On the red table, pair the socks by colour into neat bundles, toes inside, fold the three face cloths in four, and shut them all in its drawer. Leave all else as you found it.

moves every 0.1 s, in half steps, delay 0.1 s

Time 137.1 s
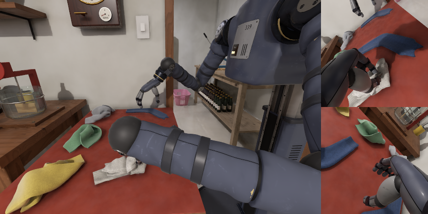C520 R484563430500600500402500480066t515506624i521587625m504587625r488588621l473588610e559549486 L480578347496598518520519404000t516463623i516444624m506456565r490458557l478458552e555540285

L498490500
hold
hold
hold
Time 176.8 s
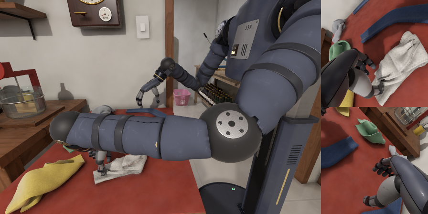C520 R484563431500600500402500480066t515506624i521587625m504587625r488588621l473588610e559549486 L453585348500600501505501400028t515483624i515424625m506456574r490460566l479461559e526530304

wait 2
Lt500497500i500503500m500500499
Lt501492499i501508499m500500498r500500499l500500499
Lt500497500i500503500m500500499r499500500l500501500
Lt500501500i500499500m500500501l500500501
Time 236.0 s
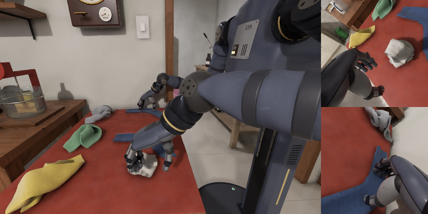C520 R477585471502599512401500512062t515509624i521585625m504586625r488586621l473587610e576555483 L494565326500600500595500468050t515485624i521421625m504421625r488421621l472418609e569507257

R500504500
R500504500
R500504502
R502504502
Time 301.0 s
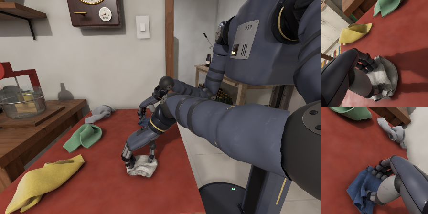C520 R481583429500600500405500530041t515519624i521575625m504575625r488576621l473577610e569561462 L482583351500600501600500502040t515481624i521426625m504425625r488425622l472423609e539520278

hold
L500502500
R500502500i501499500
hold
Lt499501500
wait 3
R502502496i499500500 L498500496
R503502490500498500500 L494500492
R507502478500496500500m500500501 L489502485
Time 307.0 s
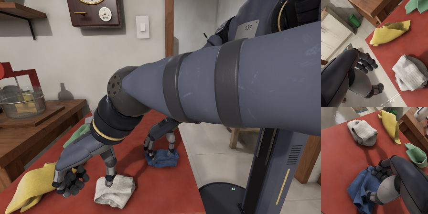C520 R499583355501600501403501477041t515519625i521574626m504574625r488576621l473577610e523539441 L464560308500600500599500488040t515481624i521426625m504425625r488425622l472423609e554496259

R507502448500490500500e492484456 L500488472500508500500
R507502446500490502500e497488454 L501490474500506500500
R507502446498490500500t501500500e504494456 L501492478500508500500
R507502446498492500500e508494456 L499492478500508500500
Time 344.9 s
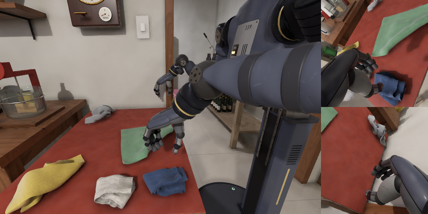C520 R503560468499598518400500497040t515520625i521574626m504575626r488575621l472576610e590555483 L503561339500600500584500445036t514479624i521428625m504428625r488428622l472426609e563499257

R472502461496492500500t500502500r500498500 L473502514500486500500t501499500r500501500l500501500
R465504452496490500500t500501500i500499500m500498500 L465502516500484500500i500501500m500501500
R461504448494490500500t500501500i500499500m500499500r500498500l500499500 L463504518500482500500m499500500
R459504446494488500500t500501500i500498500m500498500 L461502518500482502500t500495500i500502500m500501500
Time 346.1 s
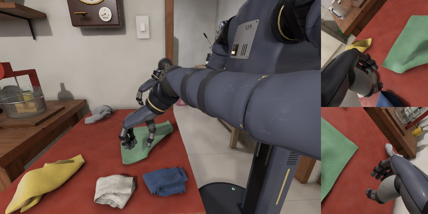C520 R478565436498600508403500474031t515524624i521570626m504570625r488570621l472573610e562558468 L482565349500600499598500478031t515476624i521430625m504430625r488429622l472427609e541514272

R455512450496486498500t500501500i500499500r500499500l500499500 L469510516500486500500r500501500l500501500e471512526
R455512446496486498500m500499500 L471512516500486500500t500495499i500502500m500501500
R451514445496486498500 L469514518500486500500t501500500i501500500m500499500r500501500
R447516441496484498500e447480485 L469516520500486498500t500496500i500502500m500501500
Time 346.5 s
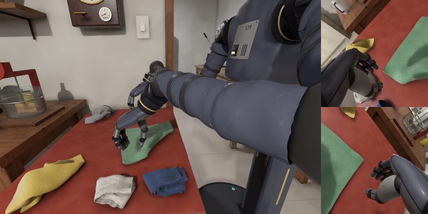C520 R468567425499600505407501464030t515524624i521569626m504569625r488569621l472572610e552556462 L475567353500600500599500488029t515474624i521431625m504430625r488430622l472428609e536517278

R445520441496484496500e442472493 L467518518500488498500t500501500i500501500
R447524445496484496500e442468501 L469522518500488498500t500501500
R451526449496486496500e448470495 L473528516500488498500
R462530460498488498500e460476498 L481532511500490498500i500499500
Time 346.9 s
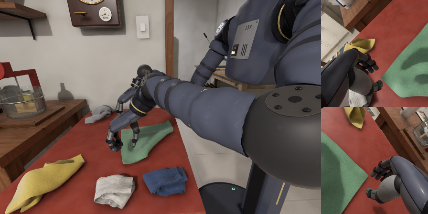C520 R457572413502600503412503453029t515525624i521569626m504569625r488569621l472572610e539550461 L468572357502600500600498498028t515475624i521432625m504431625r488431622l472428609e531520285

R472534471498492500500e472482502 L486534509500494498500
R485538487498496500500e490494505 L492540504
R496540496 L498542502
R502534500500500500500 L502534500
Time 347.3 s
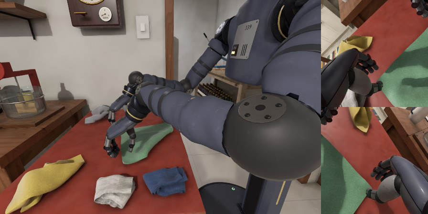C520 R452579407503600502414504449029t515525624i521569626m504569625r488569621l472572610e536548461 L466580358504600500600496501029t515475624i521431625m504431625r488431622l472428609e531524289

R502524500 L502522500
R500512500 L500512500
hold
hold
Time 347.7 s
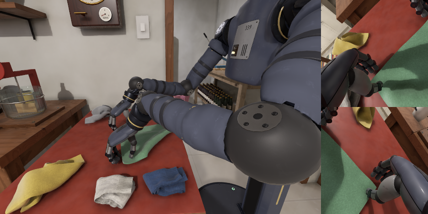C520 R452584407503600502414504449029t515525624i521569626m504569625r488569621l472572610e537549461 L466584358504600500600496501029t515475624i521431625m504431625r488431622l472428609e531525290

hold
R502500500
R502504500 L500502500
R500506500 L500504500
R500506500 L502506500
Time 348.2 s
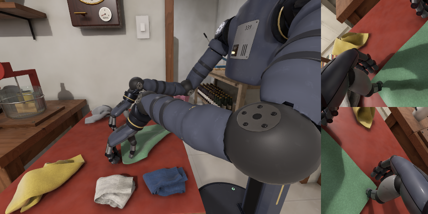C520 R452584407503600502414504449029t515525624i521569626m504569625r488569621l472572610e537549461 L466584358503600500600497501029t515475624i521431625m504431625r488431622l472428609e531525290

L502506500
R500502500
R500504500 L500502500
R500506500 L500502500
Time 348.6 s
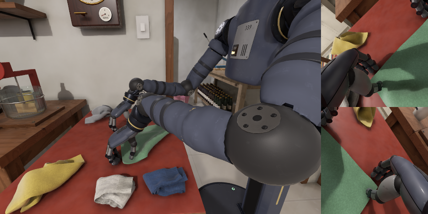C520 R452585407503600502414504449029t515525624i521569626m504569625r488569621l472572610e537549461 L466585358503600500600497501029t515475624i521431625m504431625r488431622l472428609e531526290

R500508500 L500504500
L500504500
Rt500501500 L500504500t499500501
hold
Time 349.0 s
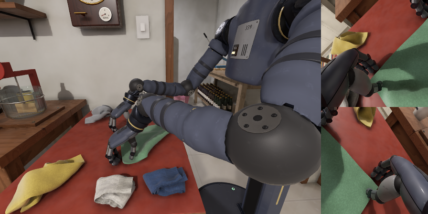C520 R452586407503600502414503449029t515525624i521569626m504569625r488569621l472572610e537549461 L466585358503600500600497501028t515474625i521431625m504431625r488431622l472428609e531526290

R500508502 L500506500
hold
Lt500501500
R500508500
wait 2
Rt500501500 Lt500502500
R500508500502500498500 L498506498500500498500
L498506498500500496500
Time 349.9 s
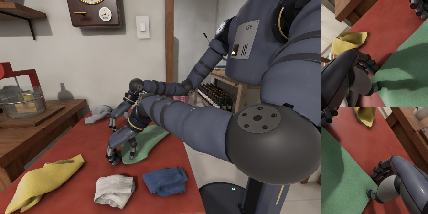C520 R452586407503600502414504449029t515525624i521569625m504569625r488569621l472572610e537549460 L466586358504600500600496501028t515474624i521431625m504431625r488431622l472428609e531526290

hold
R500508502t500503500i500498500r500494500l500493500 Lt500498500i500501500r500506500l500506500
R502508502t501507498i500496499m500498499 L502504498t501492498i500504499m500502499
R502508504t501512497i500494498m500497499 L504506498t501487497i500506499m500503499
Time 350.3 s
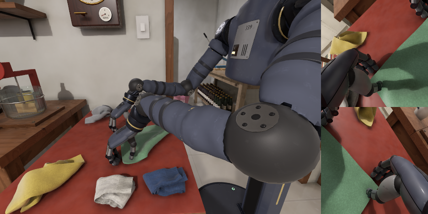C520 R452586407504600503414505449027t515526624i521567625m504569625r488565621l472567610e537549460 L466586358505600500600495501027t515473624i521432625m504431625r488435622l472433609e531526290

R502508504t502515496i500493498m500496499r500498500 Lt501486496i500507498m500504499
R502506502t501511498 L502504500t501491498
R502506502 Lt501494499i499504499m500502500r500502500l500502500
R502504502t500504500i500498500m500498500r500498500l500498499 L504504500m500502500
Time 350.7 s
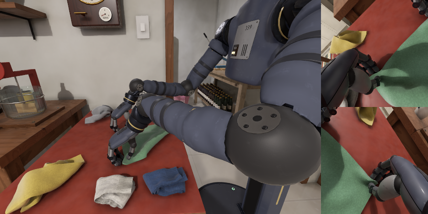C520 R453586408504600503414505449010t516538621i521561623m504565624r488563621l472565610e538549461 L467586358505600500600495501011t516462621i521438624m504435624r488437622l472434609e532526290

R504506502i500497500m500497500r500497500 L504504500i500503500m500503500l500502500
R502506504t500503499l500497500 L504504500t500497499i500503500m500503500r500502500l500502500
R502506504t501503499i500496499m500497500r500497500 L504504500t500496499i500504500m500503500
R502508504t501504499i500495499l500497500 L504506500r500502500l501502500
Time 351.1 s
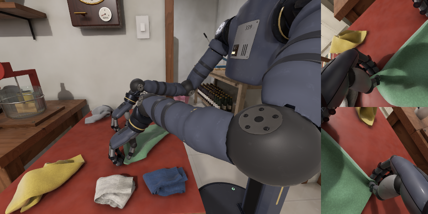C520 R453586408504600502414504449006t516541621i521561624m504562624r488560621l472562609e538549461 L467586358505600500600495501007t517460621i521439624m504437624r488439622l472437609e532526290

L504506500t500496499i500504499m500503499r500502500l501502500
R504508504m500498499r500499500 Li500505499r500502500l500502500
Ri500495499r500498500 Lm500503500r500502500l500502500
R502508504t501504499l501499500 Lt500497499
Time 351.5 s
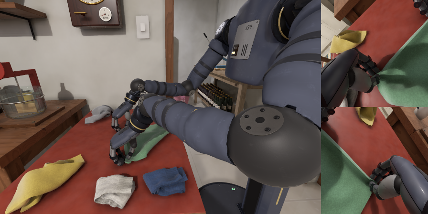C520 R454586408503600502414504449004t516541621i521560624m504561624r488559621l472560609e539550462 L468586358504600500600496501003t517458621i521440624m504439624r488441622l472439609e532526289

Ri500494499m500498500 Ll500501500
Lt500497500i500503499m500501500r500501500l500501500
Rl500499500 Li500503499m500501500l500501500
Rt501505499i499493498m500497500r500499500 Li500503499m500502500r500502500l500502500
Rl500499500 Lt499497499i500503499
Rt501506498m500497499l500499500 Li500504499r500502500l500502500
Ri500493498r500498500l500498500 Lm500502499
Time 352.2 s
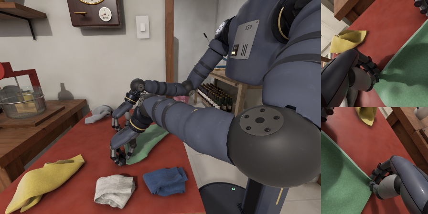C520 R453586408503600502414504449003t515541622i521560625m504559625r488556621l473558609e539550462 L468586358505600500600495501000t517455621i521444624m504442624r488444622l472442609e532526289

Rt501506498 Lm500501500
hold
Lm500501500r500501500
R502506502 L502502500l500501500
R502500502 L502496500
R502492502m500497499 L502488500t500497500
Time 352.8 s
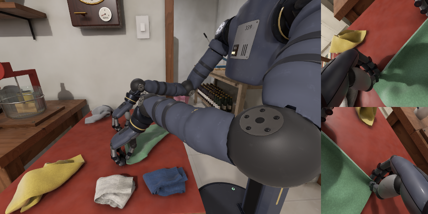C520 R454586408504600502414504449002t515542622i522559625m504559625r488554621l473556609e539550462 L468586358505600500600495501000t516454620i521445623m504443624r488446622l472444609e532526289

R502478504i499493498 L502476500m500501500
R502468502 L502466500t501497499i499504499
R504466500t501506498i499494498 L502464500t501496499m500502500r500501500l500501500
R504470500l500499500 L502470500i500505499
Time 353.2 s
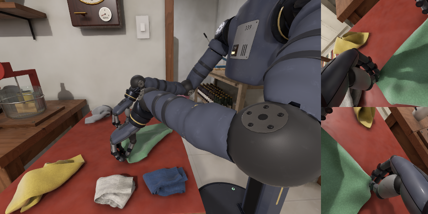C520 R454580408504600503414505449000t515543622i521557625m504558624r488554621l473556609e538549462 L468580358505600500600495501000t515454621i521444624m504445624r488446622l472444609e532524288

R500480500500500498500 L502480500t500506503i500499501m500501501r500503500l500504500
R500490500 L500490500t500504503i500502501m500503501r500505500l500506500
R500498500 Li500503501m500503501r500505500
Lt500498501i500504500m500504500r500504500
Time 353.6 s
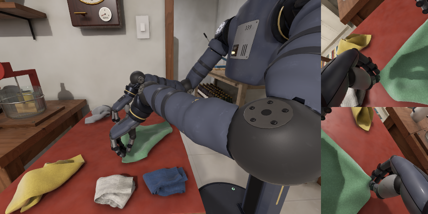C520 R454578408505600502414505449000t515543622i521557625m504558624r488554621l472556609e537548463 L469577358505600500600495501000t515458624i521445626m504447625r488451622l472450610e531523288

R500500500r500499500 Lt500499500i500504500m500501500r500499500l501497500
R500502500 Lt500500499i500502500m500499500r500497500
R500506500 Lt500501499r500496500l500495500
R500512498 L498500502t500507500i500492501m500493500r500490500l500493500
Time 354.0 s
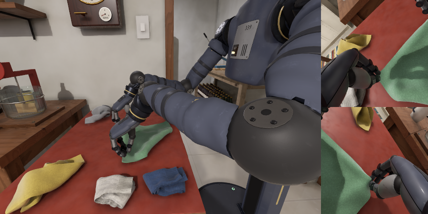C520 R454578408505600503414505449000t515543622i521557625m504558624r488554621l472556609e537548462 L469577358505600500600495501000t515459624i521447626m504448625r488449622l473447609e531523288

R498518498 Lt500503500i500497499m500498500r500496500l500496500
R498522498 L496502502t500509500i500489500m500491500r500490500l500492500
R498524500 L496502504t500502500i500498499m500498500r500498500l500497500
R498520500 Lt500507500i500493500m500492500r500492500l500491500
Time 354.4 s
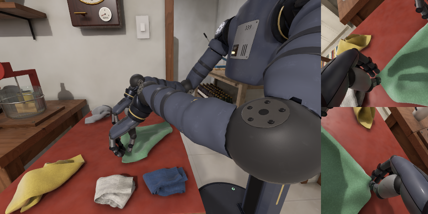C520 R454582408505600503414505449000t515543622i521557625m504558624r488553621l472556609e537549462 L468577359505600500600495501012t515466624i521439626m504440625r488440622l472439609e531524288

R498514500 Ll500494500
L500500500i500497500
hold
hold
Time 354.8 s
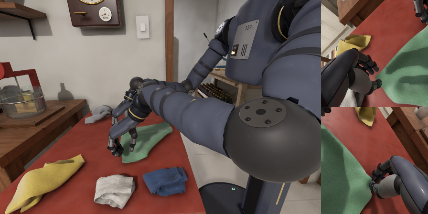C520 R454584408505600503414505449000t515543622i521557625m504558624r488553621l472556609e538549462 L468577359505600500600495501020t515470624i521436626m504436625r488435622l472433609e531524289

hold
L500502500t500502500i500498500m500499500r500499500l500498500
R498500498t501505498 Lt500504500i500496500m500496500r500496500l500496500
Rt501501500i500497499m500499500r499502500l500502500 L500502500
R498498498t500493502i500502500m500503501r499507500l500507500 L500502500t500504500i500497500m500496500r500496500l500497500
Rt500486503i500507501m500507501r500509500l498511500 L502502502i500498500l500498500
